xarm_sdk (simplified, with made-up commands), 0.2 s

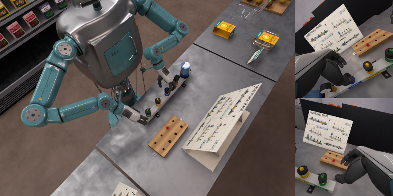R 408 -181 162, 4 48 -88, 100 -9 0, 42, tips 15 18 125, 22 75 126, 4 76 125. L 391 40 139, -2 -13 -99, -99 -10 3, 44, tips 15 -17 125, 21 -76 126, 4 -76 126. Base. Camera 775 -449 1049, -39 35 -85, 76 64 -9
right.set_servo_cartesian([408.5, -181.1, 161.7, -179.7, -28.9, 84.4])
right.set_gripper_position(376)
right.move_thumb(15.4, 18.1, 124.6)
right.move_index(21.6, 75.4, 125.8)
right.move_middle(3.7, 75.6, 125.5)
left.set_servo_cartesian([391.3, 40.2, 138.8, 178.2, -7.1, -83.8])
left.set_gripper_position(389)
left.move_thumb(15.4, -17.4, 124.7)
left.move_index(21.0, -76.3, 125.5)
left.move_middle(4.2, -76.3, 125.5)
base.move(0.0, 0.0, 0.0)

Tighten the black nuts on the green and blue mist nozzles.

right.set_servo_cartesian([407.6, -175.6, 160.6, -179.8, -26.8, 102.2])
right.set_gripper_position(374)
right.move_thumb(15.4, 17.9, 124.6)
right.move_index(21.6, 75.3, 125.8)
right.move_middle(3.7, 76.4, 125.5)
left.set_servo_cartesian([391.6, 59.8, 114.2, 180.1, -0.3, -81.6])
left.set_gripper_position(393)
left.move_thumb(15.4, -17.3, 124.7)
left.move_index(21.0, -76.4, 125.5)
left.move_middle(4.1, -76.8, 125.5)
